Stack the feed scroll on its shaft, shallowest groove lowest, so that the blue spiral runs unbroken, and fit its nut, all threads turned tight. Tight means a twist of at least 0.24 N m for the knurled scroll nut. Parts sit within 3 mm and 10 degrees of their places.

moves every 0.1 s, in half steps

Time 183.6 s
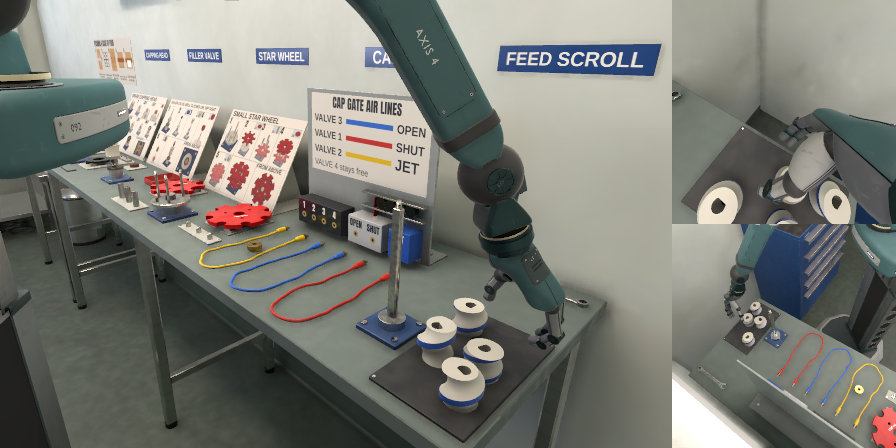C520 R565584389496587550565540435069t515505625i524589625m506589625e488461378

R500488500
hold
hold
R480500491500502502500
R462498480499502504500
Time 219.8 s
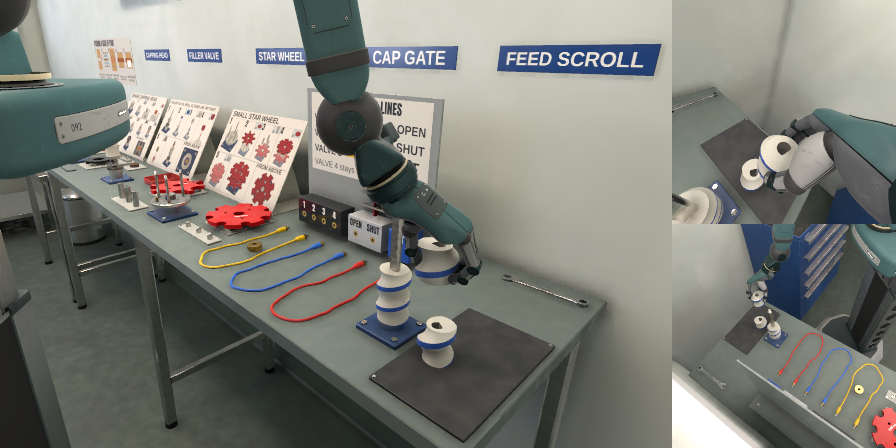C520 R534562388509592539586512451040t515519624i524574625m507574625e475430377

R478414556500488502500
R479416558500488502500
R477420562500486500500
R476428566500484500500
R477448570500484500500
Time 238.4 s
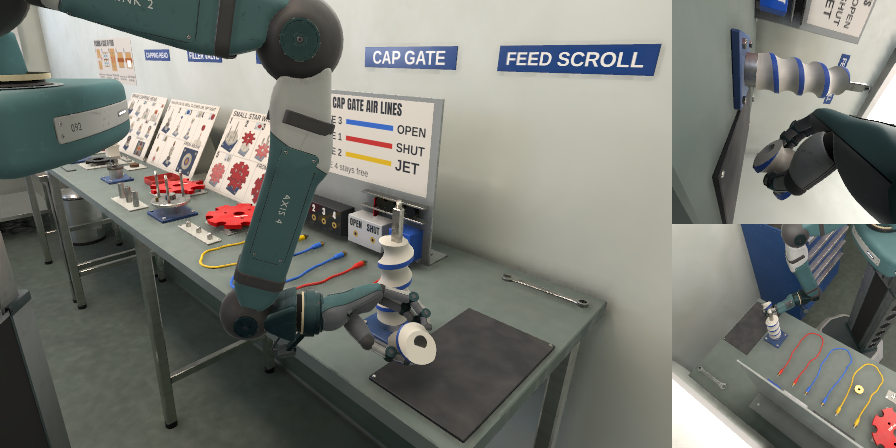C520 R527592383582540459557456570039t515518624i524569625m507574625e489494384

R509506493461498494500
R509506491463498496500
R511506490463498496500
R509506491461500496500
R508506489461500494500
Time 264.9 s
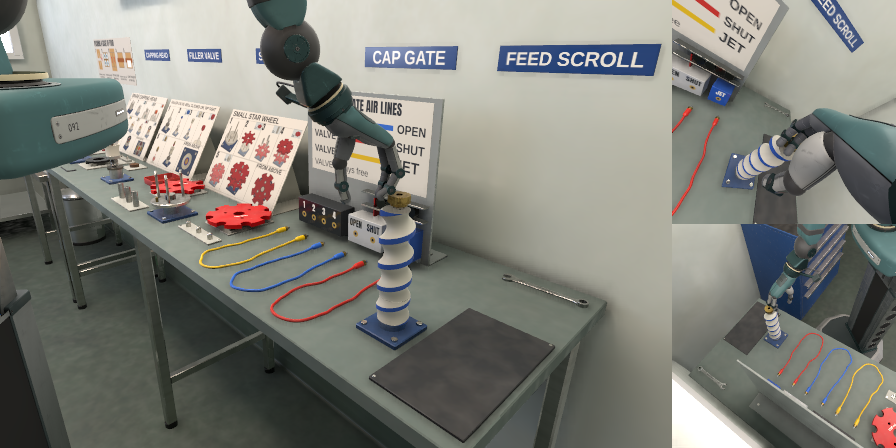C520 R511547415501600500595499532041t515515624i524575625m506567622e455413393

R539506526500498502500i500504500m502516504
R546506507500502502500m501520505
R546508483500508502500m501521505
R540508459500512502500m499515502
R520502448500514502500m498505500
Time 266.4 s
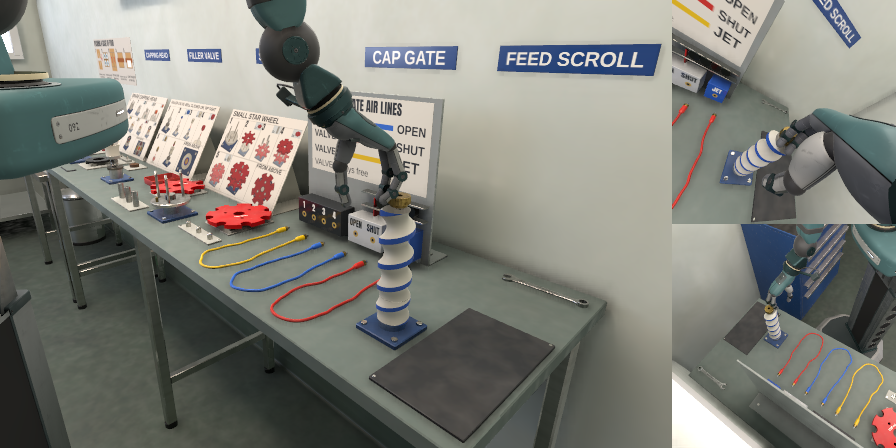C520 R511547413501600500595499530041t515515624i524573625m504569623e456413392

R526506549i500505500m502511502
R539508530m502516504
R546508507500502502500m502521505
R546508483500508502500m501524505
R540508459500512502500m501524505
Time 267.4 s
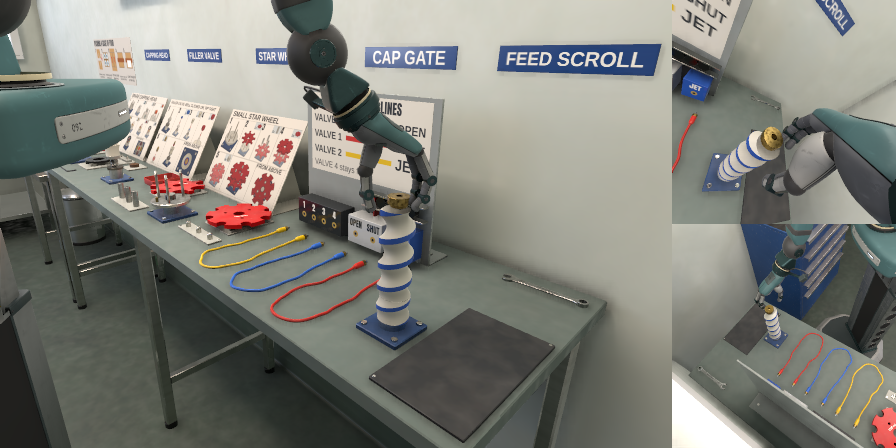C520 R520548407500600500597500523053t515515624i524585625m506581626e459415389

R457500499500496500500i500490500
R457502523500492500500i500490500m500499500
R464502542500488500500i501492499
R480502554500486500500i502497500
R494502556498486502500i502502500
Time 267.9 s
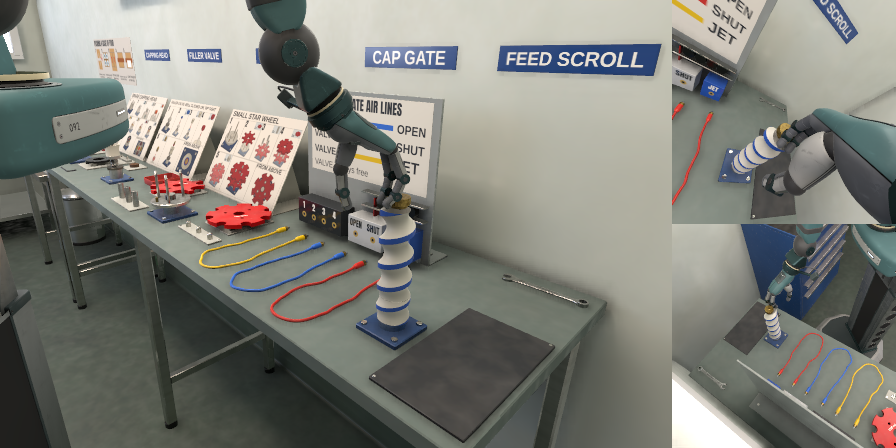C520 R511548411501600500596499528043t515515624i523573625m504573624e456413391

R511506555498488502500i501505500m502506501
R526506549m502512503
R539506530m502516504
R546508507500502502500i500502500m501520504
R546508485500506502500m501524505
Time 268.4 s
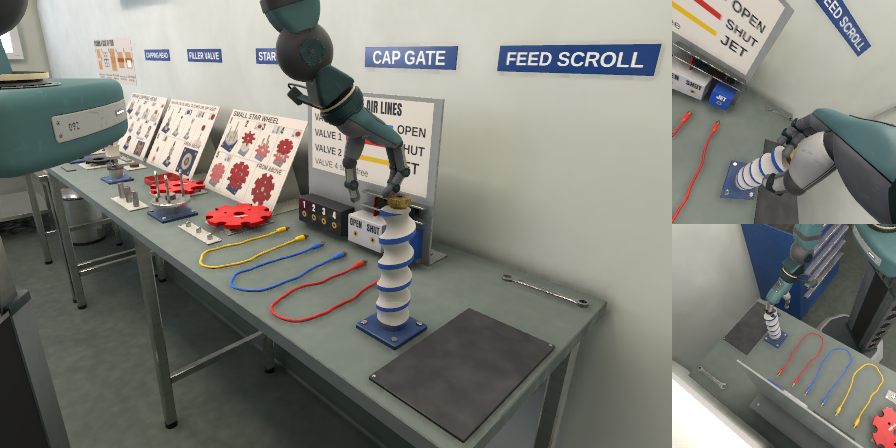C520 R516548419501600500594499533042t515515624i524578625m509566622e457415394

R544508459500512502500m498525505
R526506445500514502500
R502500449500512500500m498495500
R482498460500508500500i499497500m499489499
R481500467500506500500i499494500
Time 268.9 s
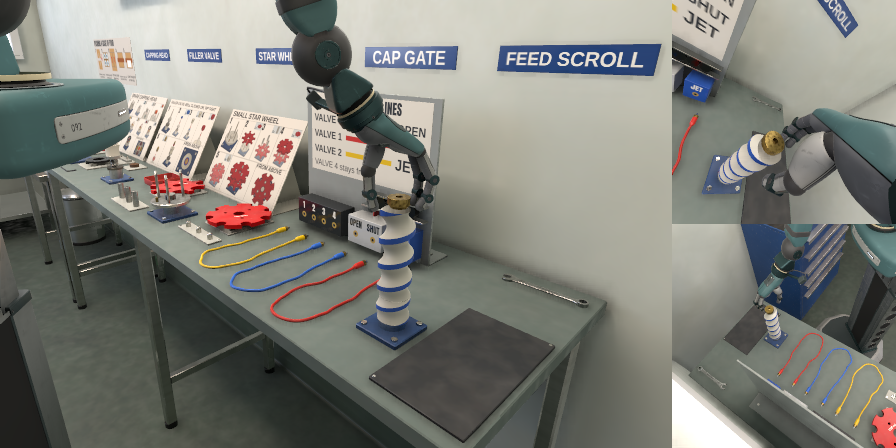C520 R521549409500600500597500524054t515515624i524585625m506584626e460415389

R516500473500506500500i499491500m500495499
R552500484500506500500i500491500m500498499
R548500495i500498500
R522502499i500501500
Ri500502500
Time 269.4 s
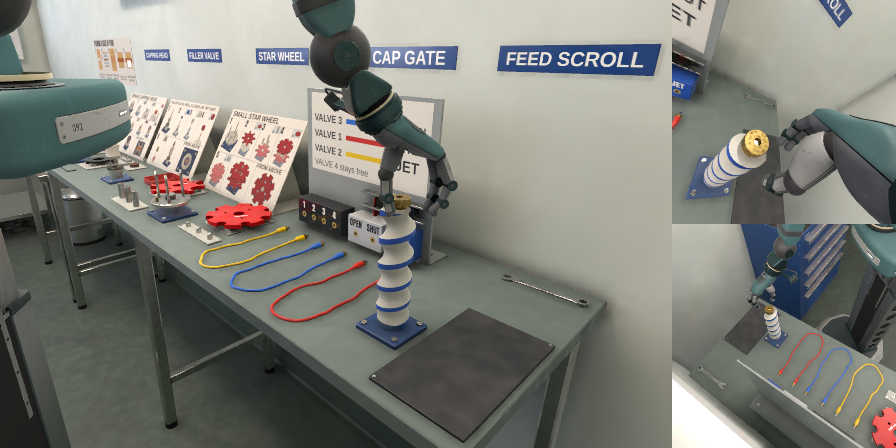C520 R528549405500600500598500520047t515515624i524577625m506579625e462417388

R498498498
hold
hold
R521500531500494500500
R535498557500490500500
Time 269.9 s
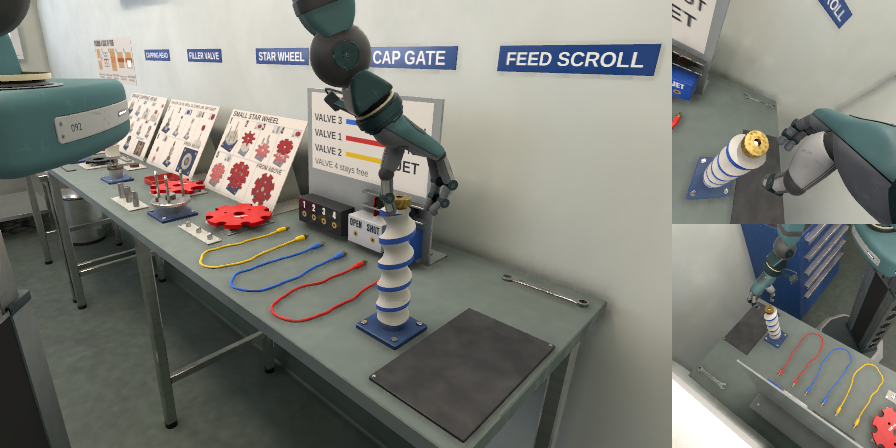C520 R529549407500600500598500521048t515515624i524578625m506579625e463418389

R514500552500490500500
R483500531500492500500
R472498529500492500500t505502500
R481498535502492500500t509502500
R502500540502494500500t510504500
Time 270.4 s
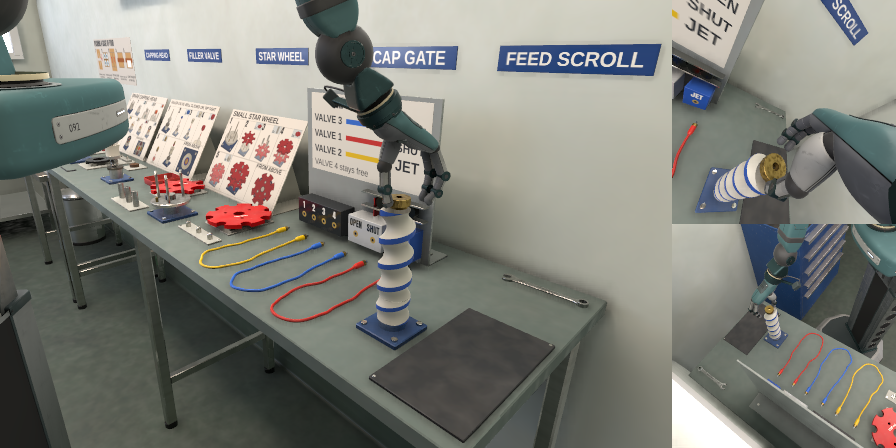C520 R528549417500600500596500530054t510510624i524578625m506579625e462418393

R514500538502494500500t509507500
R485500535500492500500t506510500
R445500527500490500500t501510500
R429498499500496500500t498502500
R441498471502502500500t496499500
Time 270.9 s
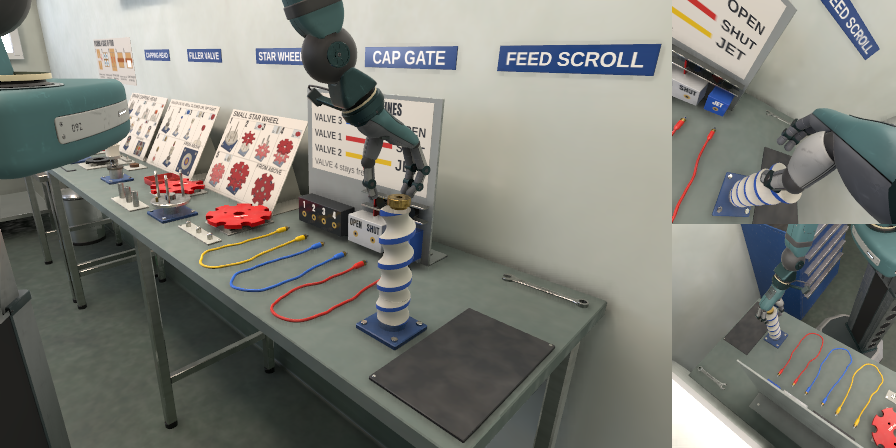C520 R520549423500600500594500535045t519518624i524578625m506579625e459417396

R480502465500506500500t496497500
R516502475500506500500
R526502474500508502500
R520500462500510502500m499498500
R515500453500510500500m499497500
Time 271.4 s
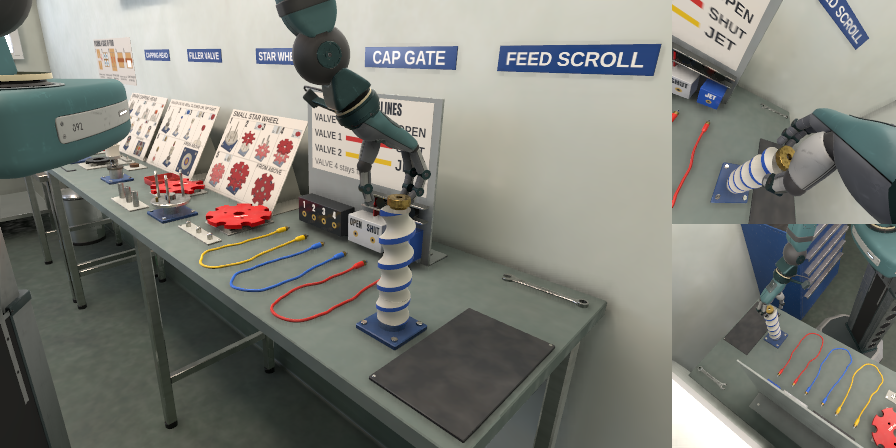C520 R521549416500600500596500529050t515515624i524578625m507582626e459416393

R511500452500510500500m499495500
R495502456500510500500m499495500
R488502461500508500500m500499500
R513500468500508500500i499494500
R548500482i499492500m500501500
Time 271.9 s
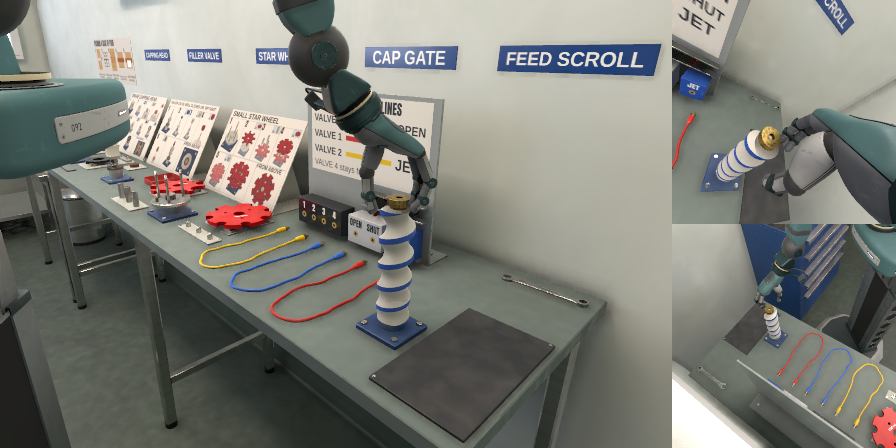C520 R522549406501600500598499522049t515515624i524580625m506577625e460416389

R566502520498498502500i500497500m500501500
R556502550500492500500i501500500
R515500546500490500500i500502500
R480498529500492500500
R472498527500494500500t506502501i500501500
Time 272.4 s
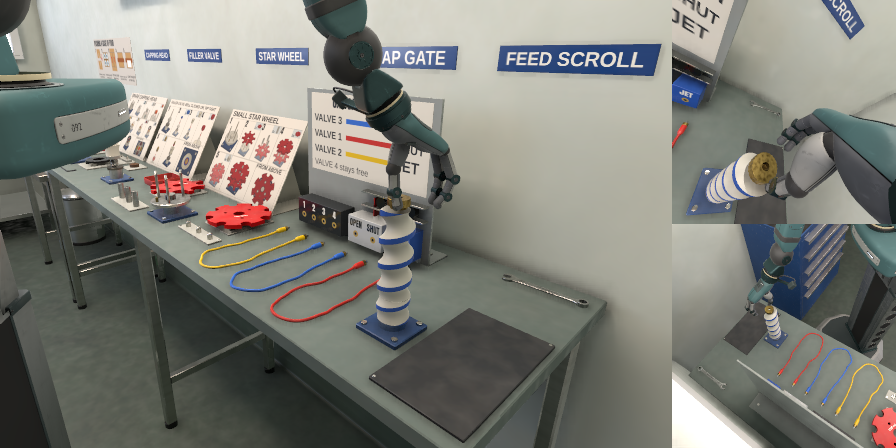C520 R530549413500600500596500527050t509513624i524578625m506578625e463419392

R481500535502492500500t508503501
R502500540t509505501
R514500538500494500500t509508500
R485498537500492498500t506510500
R452500528500488498500t502511499
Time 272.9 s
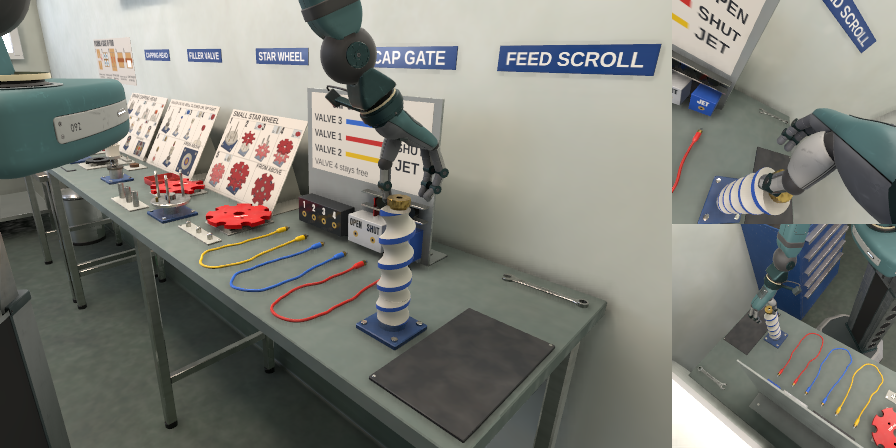C520 R528549423500600500594500533049t519515625i524578625m506578625e462419396

R457500497493488497500t498503499
R487498466487486494500t496499500
R508502460483482493500t496497500
R510502472480476491500t498497500
R504500485480474489500t499498500
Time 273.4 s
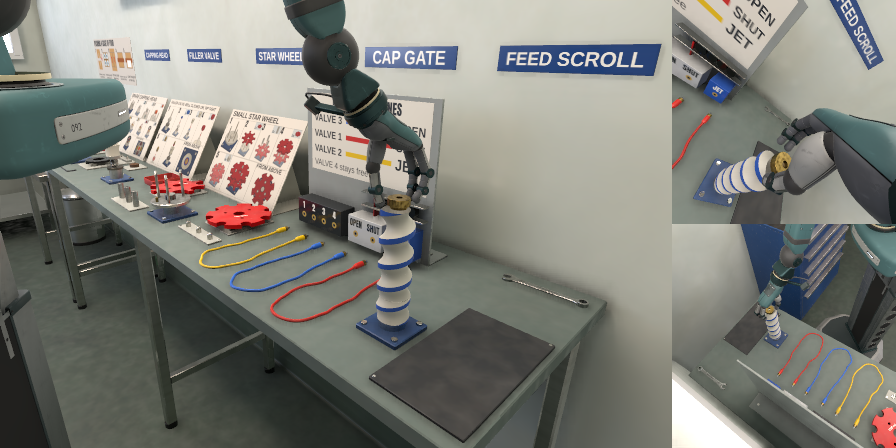C520 R524549417506599489588500547047t516516624i524578625m506578625e460417394

R501500492482474489500
R501502494482474487500
R499502496484474488500
R498502500489484492500
hold
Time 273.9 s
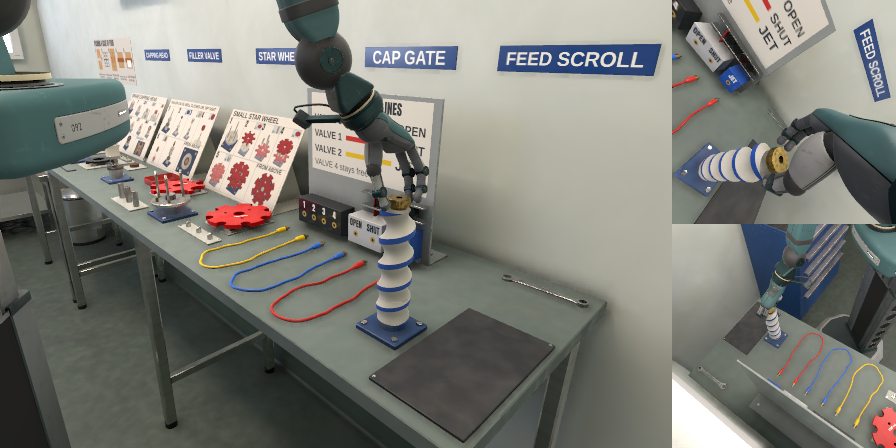C520 R524549416520595477576500565048t515515624i524578625m506578625e461417395

R500500500
R500500498500500500500
R500500500t500506500i500494500m500494500
Rt500512500i500488500m500488500
Rt500512500i500488500m500488500
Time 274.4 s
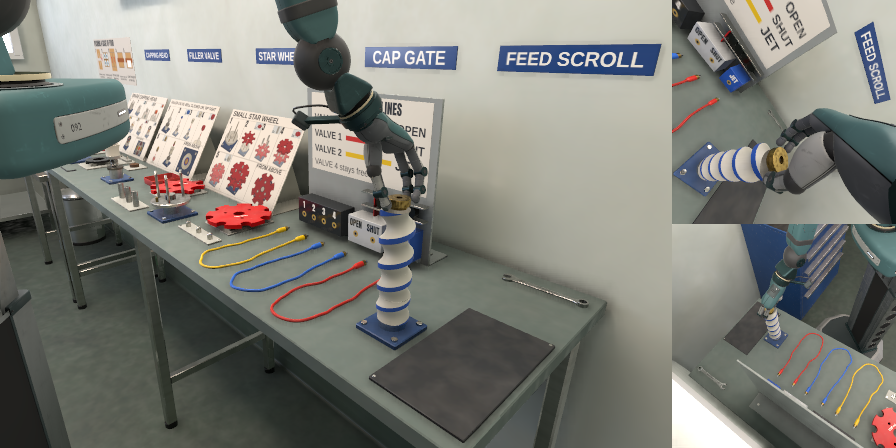C520 R524549416520595477576500565037t515520624i524573626m506573626e461417395

Rt500510500i500494500m500494500
Rt500501500i500499500m500499500
Rt501511497i499494498m500495497
R502500500t502523493i498488496m500489495
Rt503531489i498485495m499486494
R500498500502502500500
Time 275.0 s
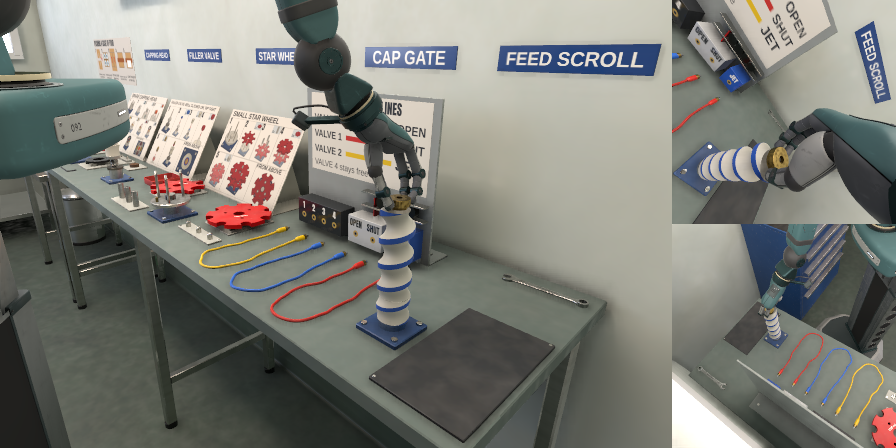C520 R524549415520595477576500565028t515524624i524567625m506567625e461417395

R502498500507510505500t503530490i498485496m499486495
R504498497512520510500
R504498497516524512500
R504498497516526512500
R503498495516526510500
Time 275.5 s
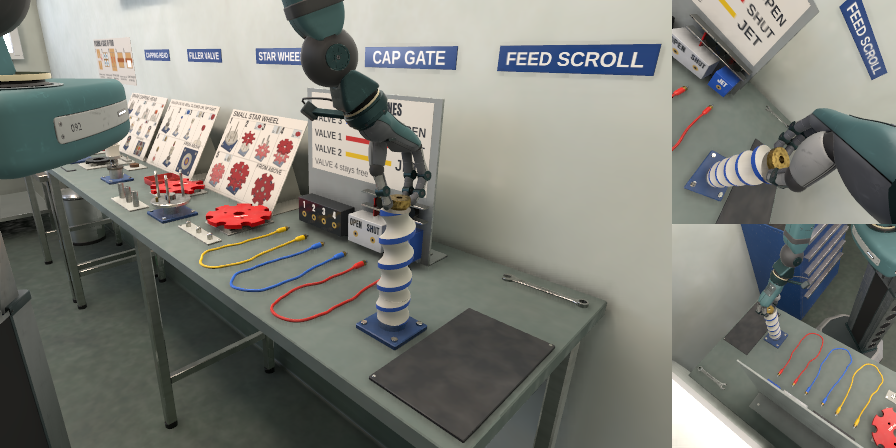C520 R524549415508599486586500550028t513524624i524566625m506566625e461417394

R503498495518526509500t506531489
R503500495517528507500
R503500495517528507500
R501498496517526507500
R501500496517526505500
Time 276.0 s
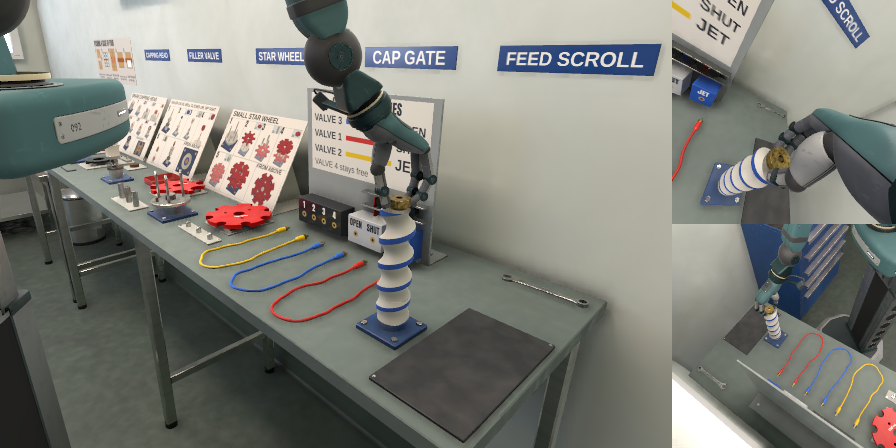C520 R524549415500600500596500529027t513524624i524566626m506567625e461417393

R501500496519528505500t507529490m500487495
R501500496519528505500
R501500496519526503500t508528491i497486496
R501500494519526503500
R499500494518526501500i498488496
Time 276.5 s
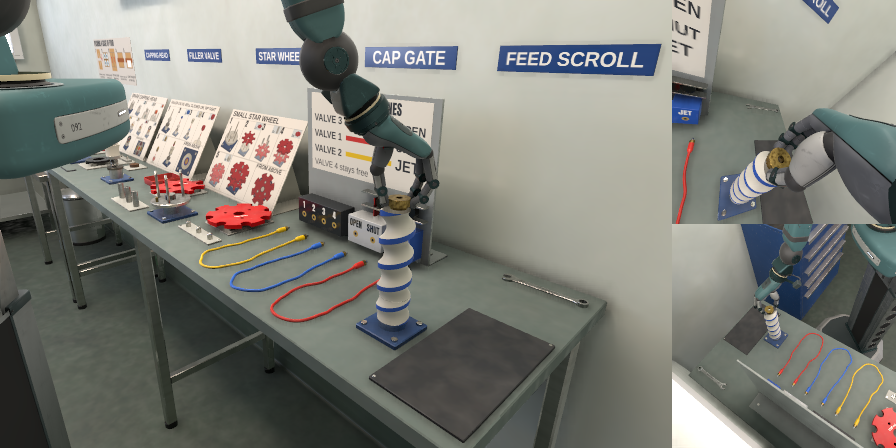C520 R525549415499599517600500505027t514524624i524565626m506567625e462418392

R499502494518526501500t506527491m499487496
R499502494512516500500
Ri498489496
hold
R501500496500502502500t507528491i497487496m500485495
hold
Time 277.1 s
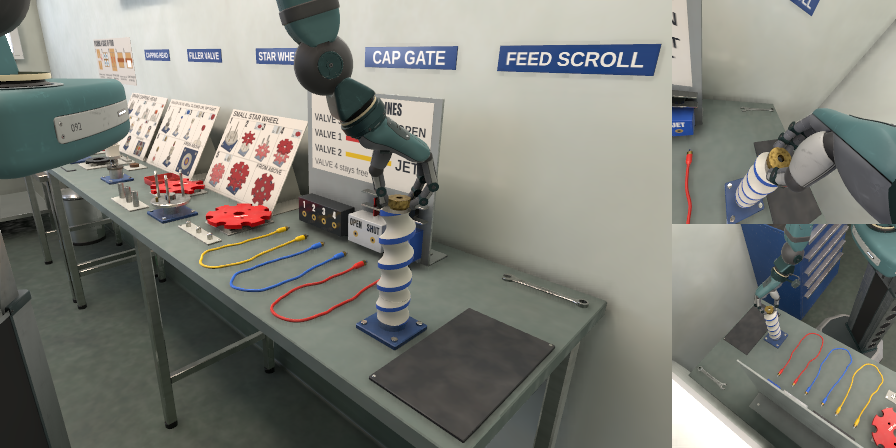C520 R524549415501597523600500496027t514524624i524565625m506568625e462418391

Rt507529490i497486495
R500500498t506522494i498490497m499488496
Rt502508499i499496499m499496499
Rt500499500i500501500m500501500
Rt500497500i500503500m500503500
Rt500496500i500505500m500505500
Rt501490500i500513500m500511500
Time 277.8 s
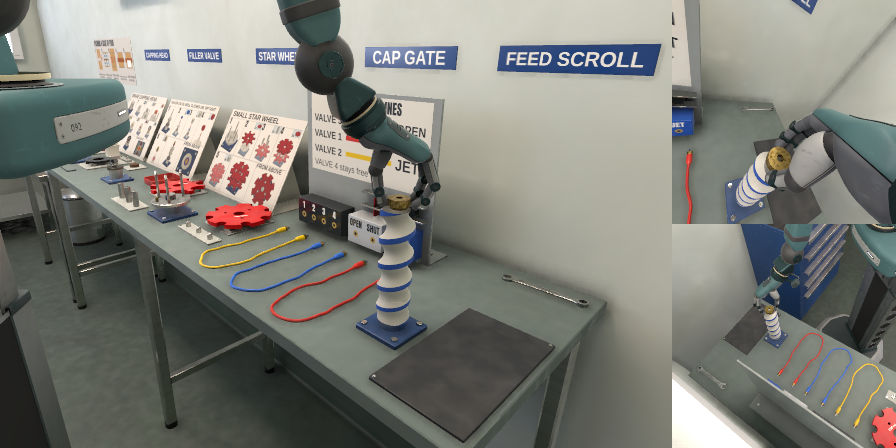C520 R524549415501597523600500496036t514520624i524570626m506572626e462418391

Rt501493500m500508500
Rt501496500i500506500m500504500
Rt501500500
hold
R500500500500498500500
R500500502492490499500
R500498502484480499500
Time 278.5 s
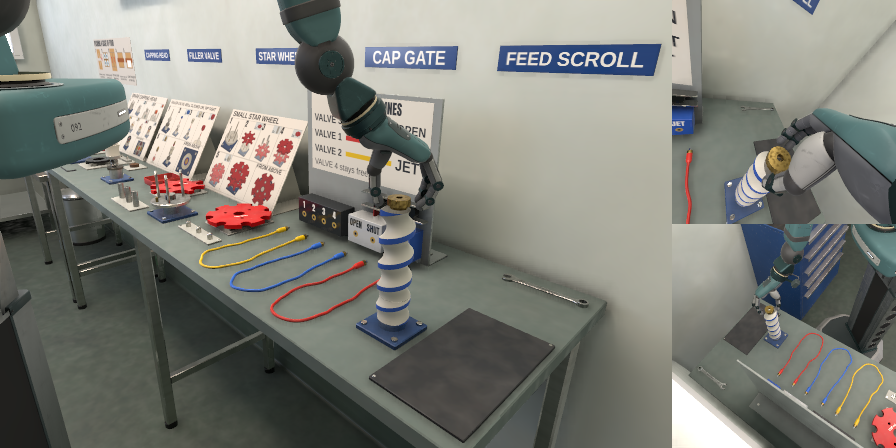C520 R524549415500598521600500498049t515515625i524579626m506579626e462418391

R503498504480474499500
R501498504479472497500
R499500504481472497500
R499500504481472497500
R499500504481472495500
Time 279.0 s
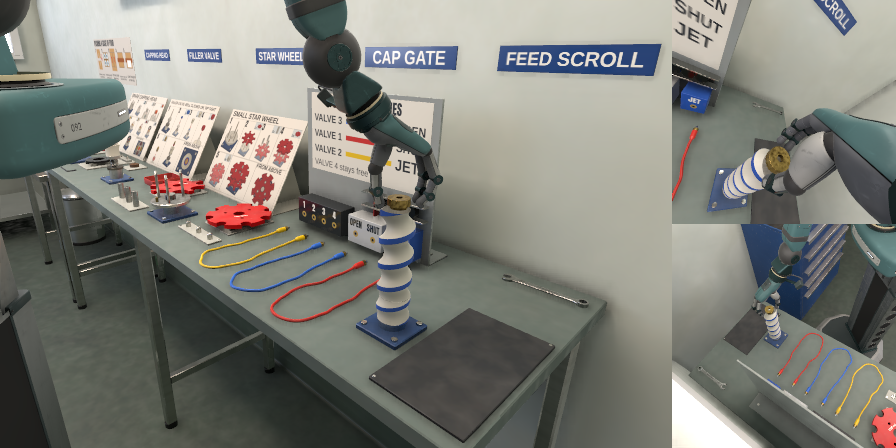C520 R524549415499600504597500523049t515515625i524579626m506579626e461417392

R501500504481472495500
R499500504483472493500
R499500504483472493500
R496500503482472491500
R498500502484474490500
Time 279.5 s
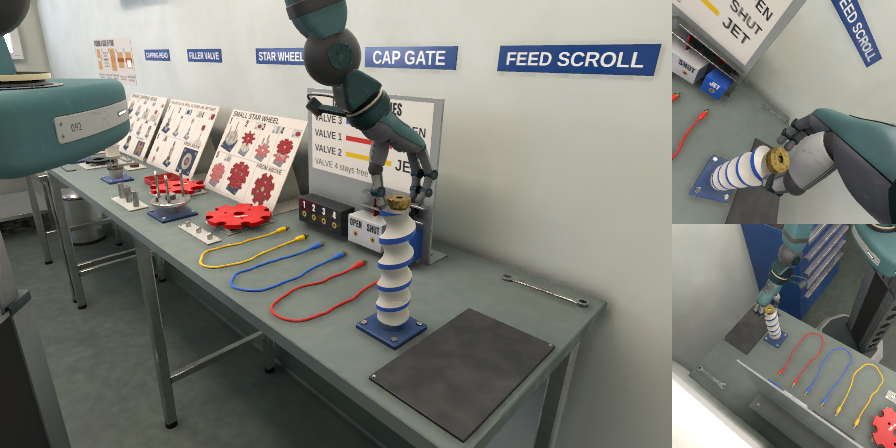C520 R525549415507599488588500547049t515515625i524579626m506579626e461417393

R498500502489484494500
R498500502496494499500
hold
R500500500
Rt500506500i499493500m500494500
Rt500512500i499487500m500487500
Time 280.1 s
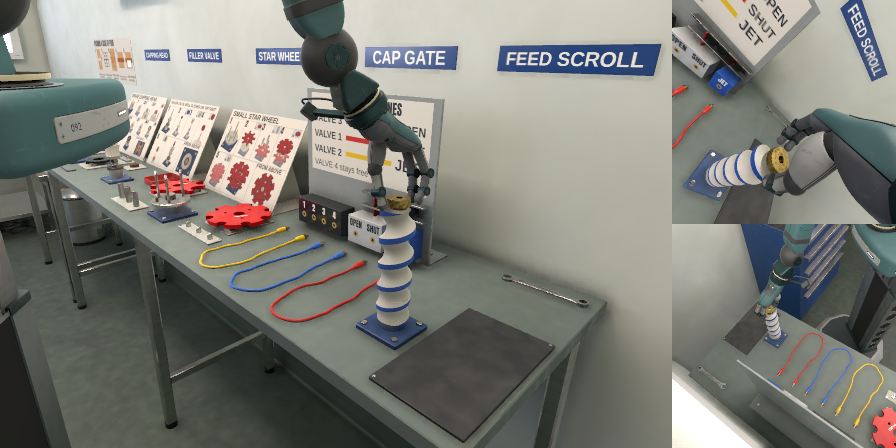C520 R524549415510598484585500553046t515516625i524577626m506577626e461417394

Rt500512500i500486500m500487500
Rt500510500i500493500m500494500
Rt500501499i500497499m500499499
Rt501512496i499493497m500494497
Rt502523493i498487496m499488495
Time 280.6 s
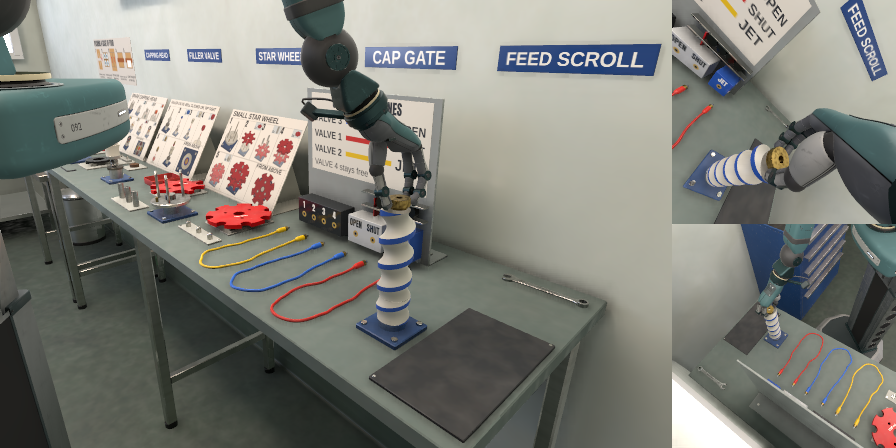C520 R524549415510598484585500553029t515523624i524567625m506568625e461417394

Rt503531490i498484495m499485494
R500498500502502500500
R502498500507512503500
R502498498513522508500
R502498498518526509500
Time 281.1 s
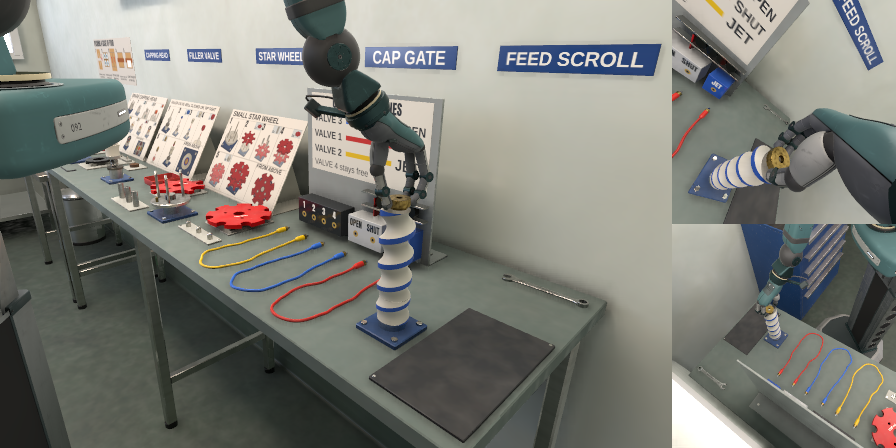C520 R524549415505599489590500544027t514524624i525566625m506567625e461417394

R501498496518528509500
R503498495519528507500
R501498496519530505500
R501498494519530505500t509530490
R501500494519530505500t511528491
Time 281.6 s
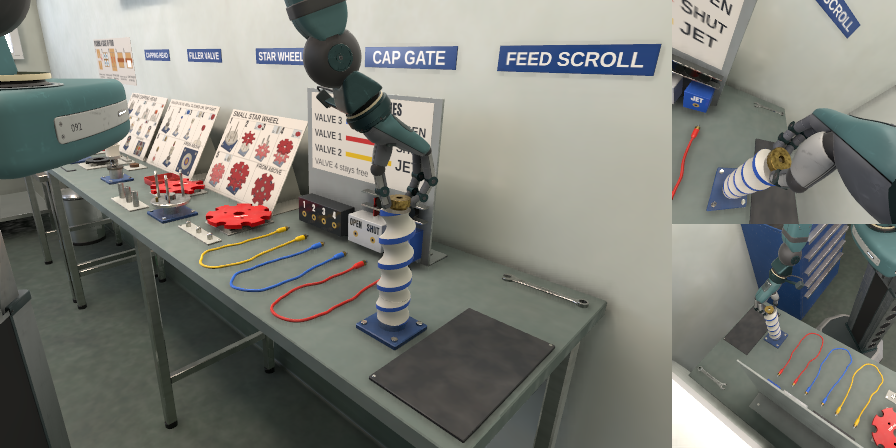C520 R524549415499600506598500520026t509525624i525564625m506567625e461417393

R501500492521530503500
R501500492519528503500t513527491i497488496m500487495
R501500494512518502500
Rt514526492
Ri496487496
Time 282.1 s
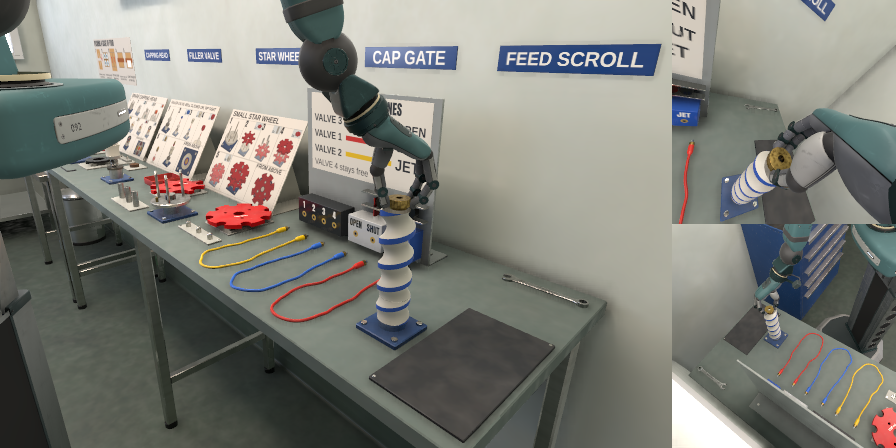C520 R524549415499599517600500505026t510525624i525565625m507567625e462418392

Rt515527491
hold
hold
hold
R501500494t514529490i497485495m499486495
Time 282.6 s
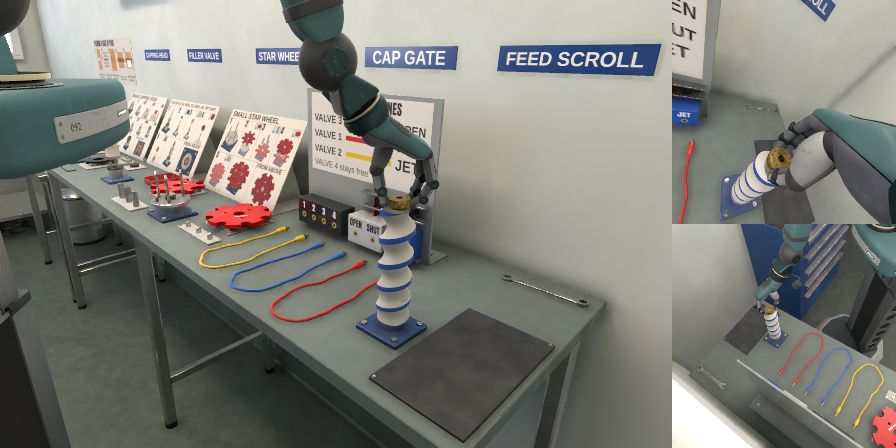C520 R524549415499599517600500505027t512524624i524565626m507567625e462418392

hold
hold
Rt510522493i497488496m500489496
Rt503508499i499496499m500496499
Rt500499500i500501500m500501500
Rt500497500i500503500m500503500
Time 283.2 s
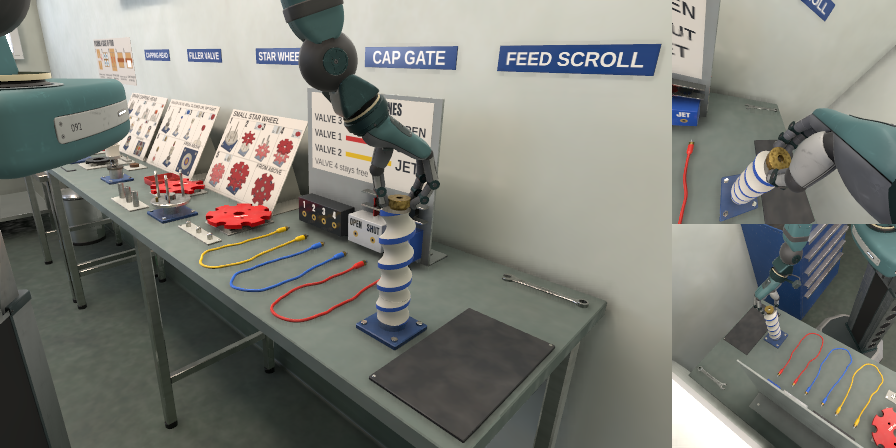C520 R525549415499599517600500505031t513522624i525567626m506568625e462418392

Rt500496500i500505500m500505500
Rt502485499i500518499m500516500
Rt502481500i499523499m500519500
Rt502486500i499516499
Rt501494500i499506500
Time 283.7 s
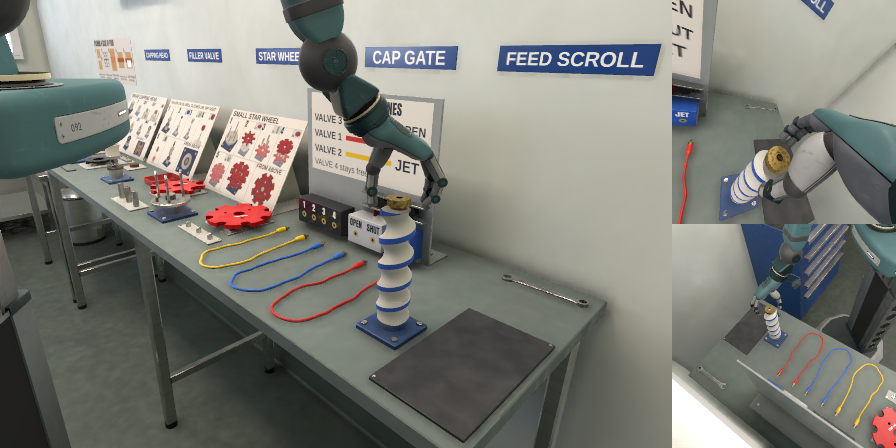C520 R525549415499599517600500504070t515504624i524590625m506588625e462418391

hold
R500496500
R500480500
R498462498
R489436496
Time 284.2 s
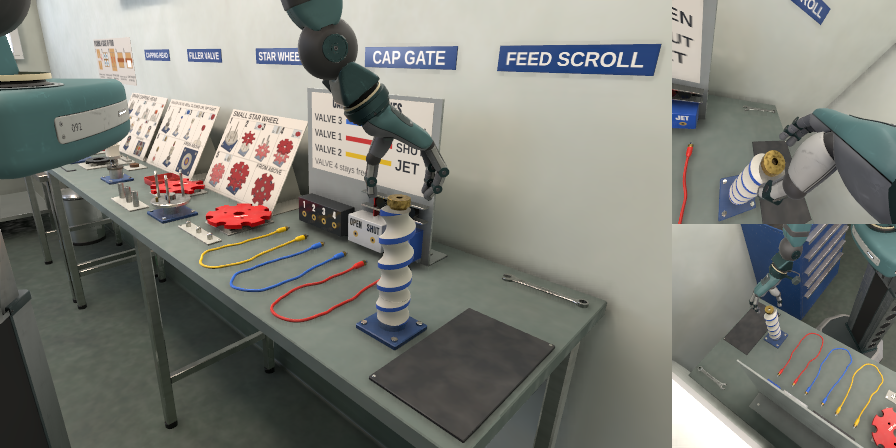C520 R524544414499599517600500504070t515504624i524589625m506589625e459415391

R481420493
R462418488
R447426482500502500500
R442444481
R451462481
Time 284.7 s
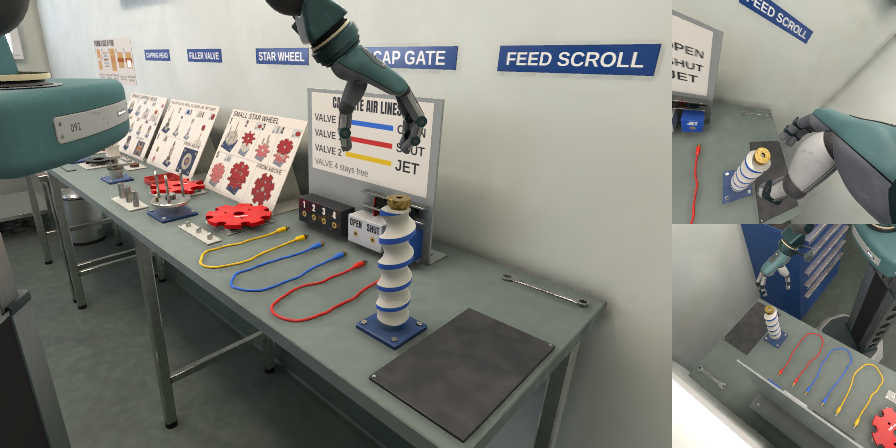C520 R513526411500599517600499504070t515504624i524589625m506589625e439402385

R470480490
hold
hold
hold
hold
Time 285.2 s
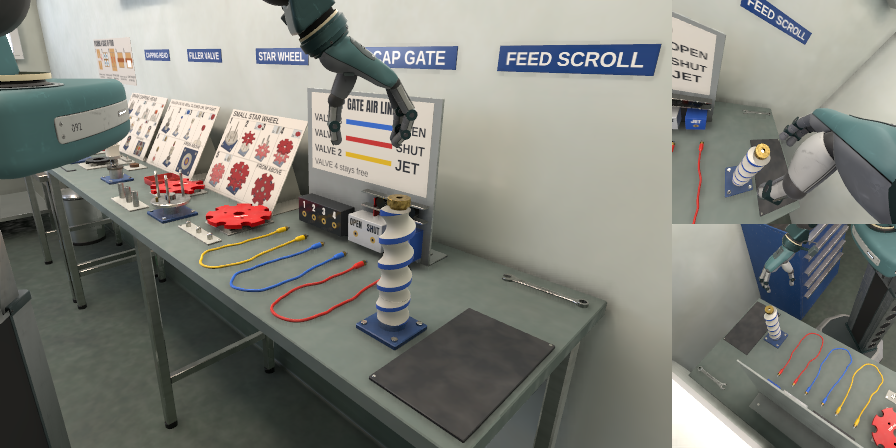C520 R510524410500599517600500504070t515504624i524589625m506589625e435400384

hold
hold
R500500502
hold
R498500500500500500500
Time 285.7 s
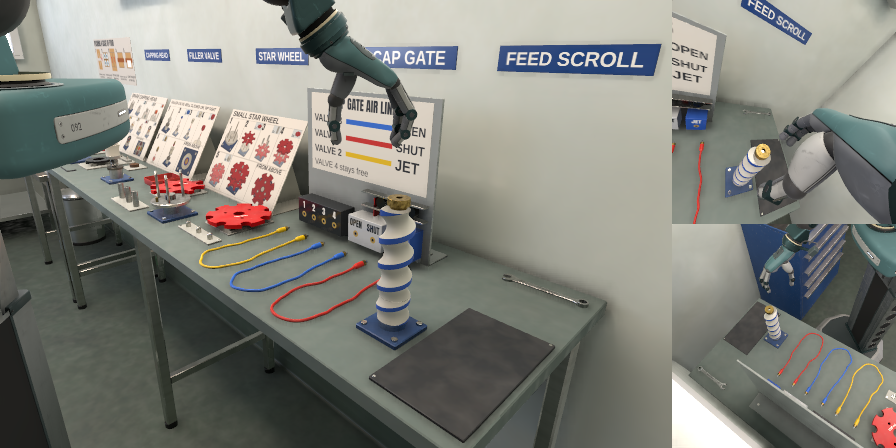C520 R510524410499599517600500504070t515504624i524589625m506589625e435400384

hold
hold
hold
hold
hold
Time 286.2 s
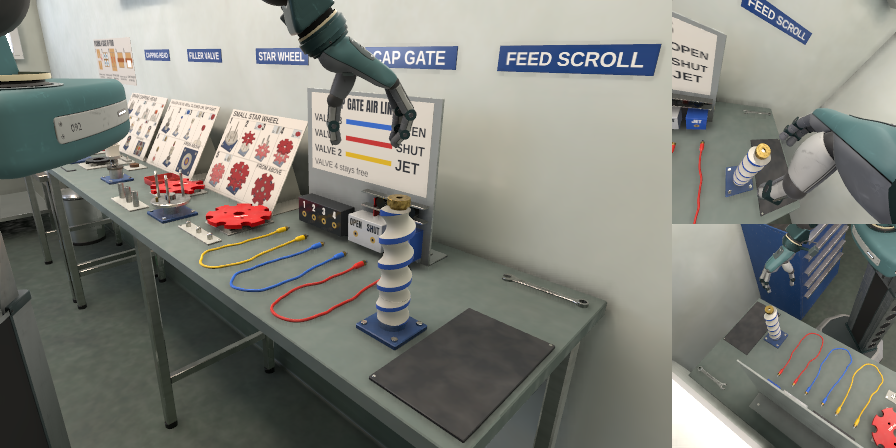C520 R510524410499599517600500504070t515504624i524589625m506589625e435400384

done
